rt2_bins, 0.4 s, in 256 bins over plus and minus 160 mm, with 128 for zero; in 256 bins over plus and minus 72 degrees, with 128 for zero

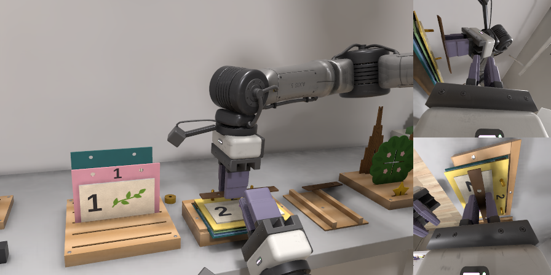R 494 -107 81, 0 0 -100, 79 -61 0, 17. L 417 -41 105, 66 -48 57, -46 34 82, 13. Base. Camera 212 406 343, 53 -80 -28, -83 -56 4

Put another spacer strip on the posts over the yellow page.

0 132 124 128 128 128 128 226 128 128 128 128 128 128 220 128 128 128
